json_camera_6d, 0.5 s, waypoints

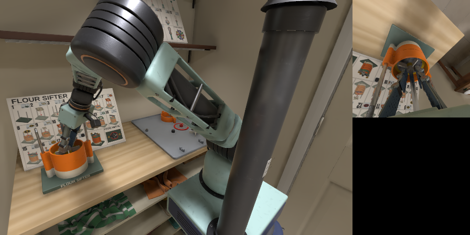R -412 102 619, -49 77 40, -12 40 -91, 27. Base. Camera 499, 6 -91 -40
{"arm": {"position": [-0.412, 0.102, 0.619], "rotation": [0.862, 0.496, 0.104, -0.118, 0.396, -0.911], "gripper": 0.027}, "base": [0.000, 0.000, 0.000]}

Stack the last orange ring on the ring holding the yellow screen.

{"arm": {"position": [-0.411, 0.082, 0.611], "rotation": [0.862, 0.496, 0.104, -0.117, 0.395, -0.911], "gripper": 0.034}, "base": [0.000, 0.000, 0.000]}
